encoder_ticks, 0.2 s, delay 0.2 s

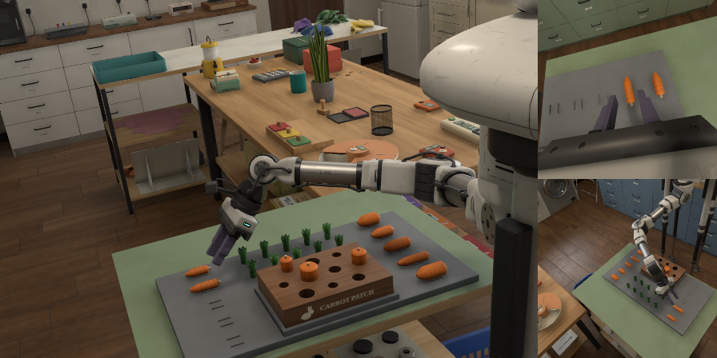R joints 29 75 -82 78 -84 62 -38, 857 239 97, 12 63 -77, 98 -18 0, 35. Torso joints 677. Base. Camera -287 671 784, 82 -42 -39, -50 -86 -12
2381,2901,1120,2936,1097,2753,1617,35,677,0,0,2048

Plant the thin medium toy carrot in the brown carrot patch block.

2366,2882,1107,2915,1086,2733,1605,35,677,0,0,2048
